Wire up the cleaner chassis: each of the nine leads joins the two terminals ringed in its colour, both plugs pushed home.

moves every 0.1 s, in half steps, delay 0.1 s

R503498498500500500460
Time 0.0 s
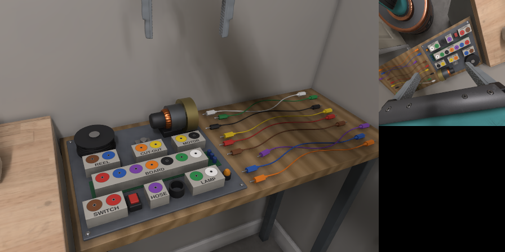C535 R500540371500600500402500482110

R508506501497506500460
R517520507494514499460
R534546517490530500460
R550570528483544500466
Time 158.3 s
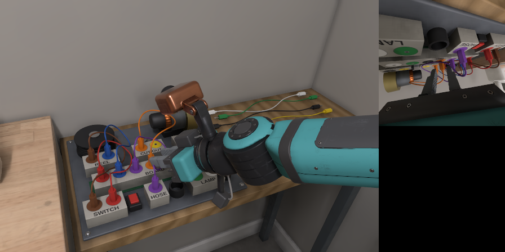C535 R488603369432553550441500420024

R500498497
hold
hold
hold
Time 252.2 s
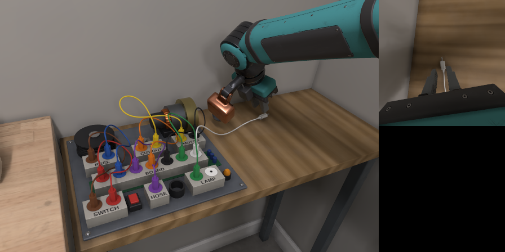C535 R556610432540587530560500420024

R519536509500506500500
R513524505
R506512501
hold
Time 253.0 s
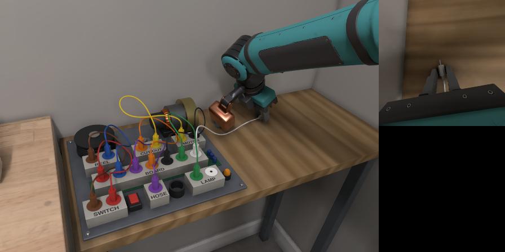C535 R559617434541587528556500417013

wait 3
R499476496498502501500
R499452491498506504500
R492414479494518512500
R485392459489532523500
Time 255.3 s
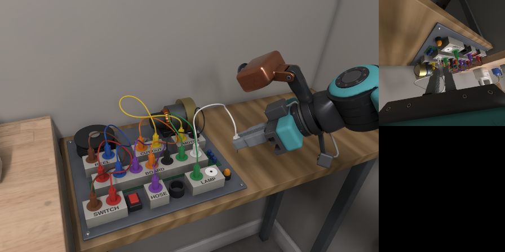C535 R526593370426560531462500408013

R457538494
R466534497502500506500
R479526498
R490518497
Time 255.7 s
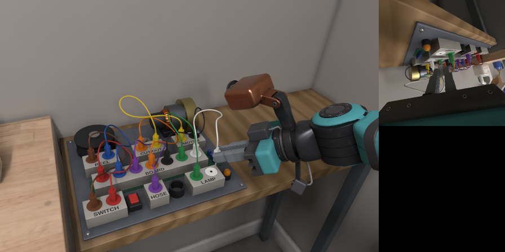C535 R517600368422551535459500409013

hold
R500502497
hold
hold
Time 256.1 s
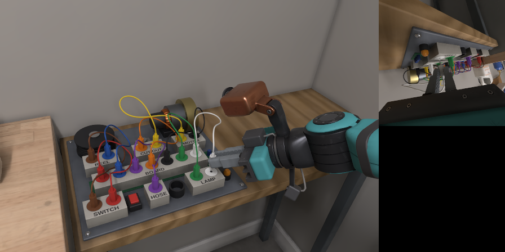C535 R516602368421551535459500409013

R500500497
R500502497
R500506497
R500508497
R500510497
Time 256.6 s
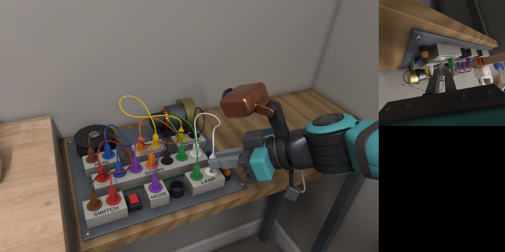C535 R516604368421551535459500409013

R500510497
hold
hold
hold
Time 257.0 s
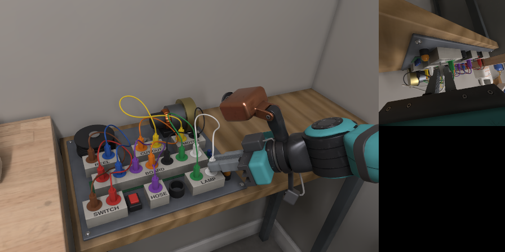C535 R516605368421550535459500409013

hold
R500510500
R500518500
R500524500
R500524500
R500520500
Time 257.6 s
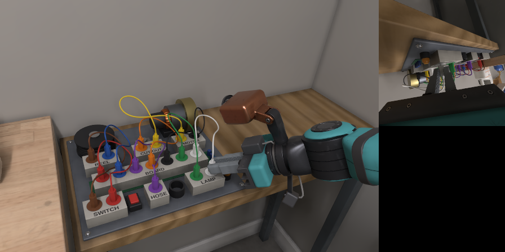C535 R516607368421550535459500409013

hold
R500512500
R500504500
R500500500
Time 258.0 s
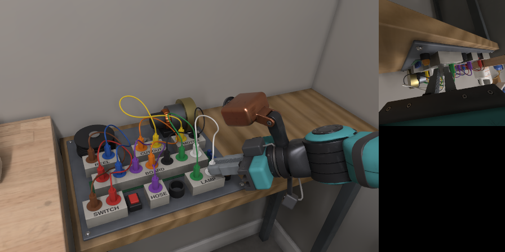C535 R516607368420548536459500409013

R499496498
hold
hold
hold
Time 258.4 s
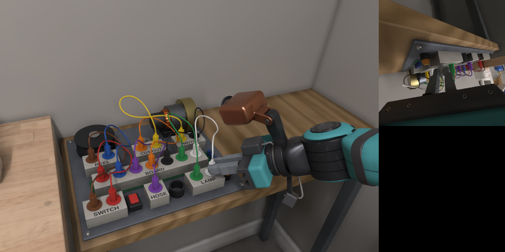C535 R516607368421551535459500409013

R502496499500500500511
hold
hold
hold
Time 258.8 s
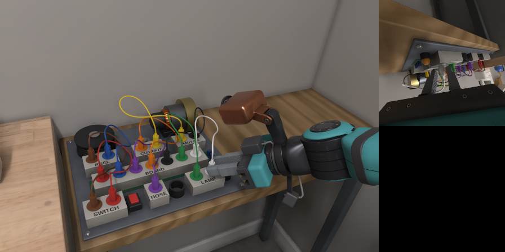C535 R516607368422551535459500409024

R505492497
R514484492
R530468484500500497500
R547454476497500492500
R558438471495500486500
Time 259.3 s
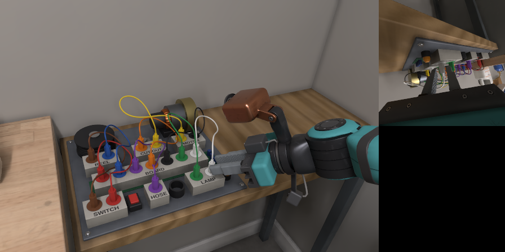C535 R518605367422551535459500409024

R561432472489500478500
R556426475488500472516
R547420479486500470500
R534420486490502475530
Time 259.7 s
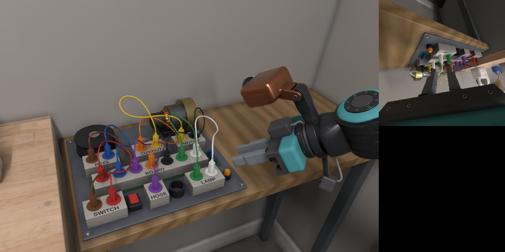C535 R528594362428561532459500409025

R520424491494502485500
R509440496497500492515
R503456498
R500472500
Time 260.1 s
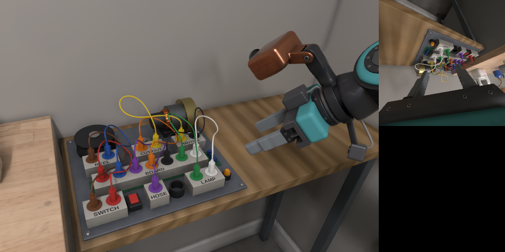C535 R533581360436571529459500409070

hold
R499494498
hold
hold
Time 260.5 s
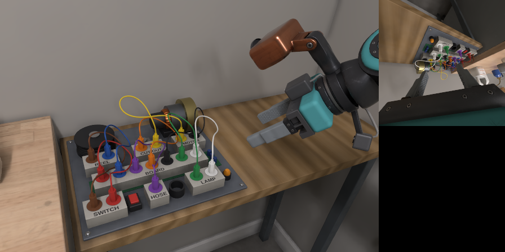C535 R533577360436571529459500409070

hold
hold
hold
hold
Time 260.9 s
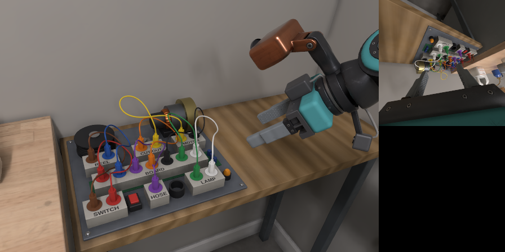C535 R533577360436571529459500409070

hold
hold
hold
hold
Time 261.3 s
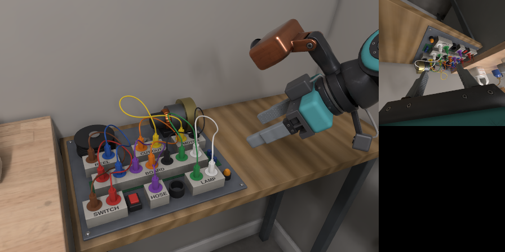C535 R533577360436571529459500409070

done
